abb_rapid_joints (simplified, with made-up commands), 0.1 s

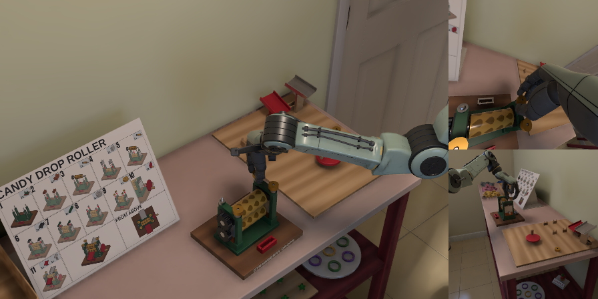R joints -43 27 79 -37 -100 75, 594 319 173, 0 1 -100, 76 -65 0, 20, tips 19 37 148, 31 77 151, 7 76 150, -13 52 68. Torso joints 829. Base. Camera -197 1321 1358, 51 -56 -66, -74 -67 0
MoveAbsJ [-43.2,27.4,79.5,-37.2,-99.5,75.2], v10, fine, tool0;
g_MoveTo 20.0;
Set_thumb [19.3,37.4,148.4];
Set_index [31.4,76.9,150.7];
Set_middle [7.1,76.1,150.3];
Set_ring [-13.4,52.1,67.6];
Set_torso [829.2];
Set_base [0.0,0.0,0.0];

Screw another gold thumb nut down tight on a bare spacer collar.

MoveAbsJ [-42.3,24.3,84.6,-34.9,-94.6,64.5], v300, fine, tool0;
g_MoveTo 20.5;
Set_thumb [19.8,36.5,147.9];
Set_index [31.5,77.3,149.6];
Set_middle [7.4,75.9,149.3];
Set_ring [-13.4,51.5,67.5];
Set_base [0.1,0.0,0.0];
